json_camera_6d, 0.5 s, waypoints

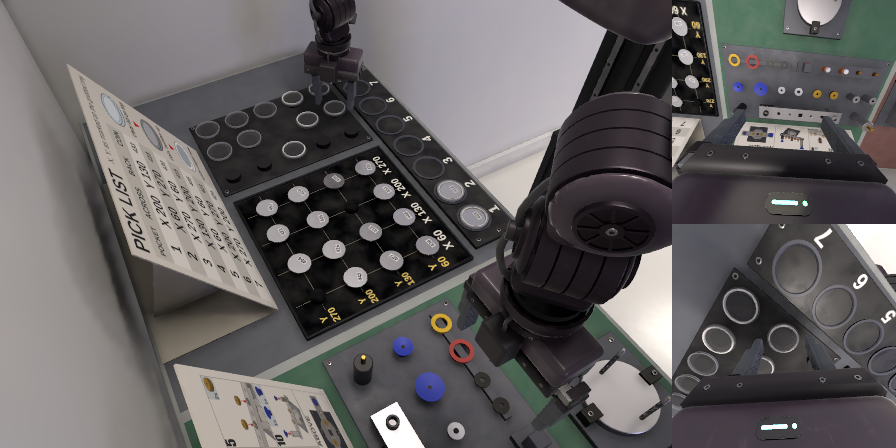R -3 -264 1099, 2 62 79, 96 22 -19, 60. L 171 144 525, 2 62 79, 47 69 -55, 110. Base. Camera 742, -2 -62 -79
{"right": {"position": [-0.003, -0.264, 1.099], "rotation": [0.290, -0.755, 0.588, 0.957, 0.218, -0.192], "gripper": 0.060}, "left": {"position": [0.171, 0.144, 0.525], "rotation": [0.881, -0.383, 0.276, 0.472, 0.687, -0.552], "gripper": 0.110}, "base": [0.000, 0.000, 0.000]}

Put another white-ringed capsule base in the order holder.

{"right": {"position": [-0.003, -0.259, 1.106], "rotation": [0.302, -0.754, 0.583, 0.953, 0.227, -0.200], "gripper": 0.060}, "left": {"position": [0.171, 0.144, 0.525], "rotation": [0.881, -0.383, 0.277, 0.472, 0.688, -0.551], "gripper": 0.110}, "base": [0.000, 0.000, 0.000]}
